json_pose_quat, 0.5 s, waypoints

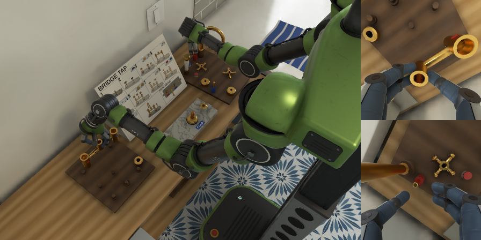R 705 -358 111, -2 -19 -98, -63 76 -14, 36, tips 0 -27 145, 12 26 147, -12 26 147. L 655 340 141, 0 0 -100, 64 76 0, 17, tips 0 17 144, 12 -16 146, -12 -18 147. Base. Camera -10 644 1262, 35 -44 -83, -78 -62 0
{"right": {"position": [0.705, -0.358, 0.111], "rotation": [0.043, 0.332, -0.938, 0.088], "gripper": 0.036, "thumb": [0.000, -0.027, 0.145], "index": [0.012, 0.026, 0.147], "middle": [-0.012, 0.026, 0.147]}, "left": {"position": [0.655, 0.340, 0.141], "rotation": [0.002, -0.343, -0.939, -0.002], "gripper": 0.017, "thumb": [0.000, 0.017, 0.144], "index": [0.012, -0.016, 0.146], "middle": [-0.012, -0.018, 0.147]}, "base": [0.000, 0.000, 0.000]}

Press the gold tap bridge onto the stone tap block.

{"right": {"position": [0.705, -0.359, 0.111]}, "left": {"position": [0.586, 0.224, 0.166], "rotation": [0.008, -0.346, -0.938, 0.008], "gripper": 0.002, "thumb": [0.000, -0.010, 0.129], "index": [0.012, 0.007, 0.135], "middle": [-0.012, 0.008, 0.135]}}
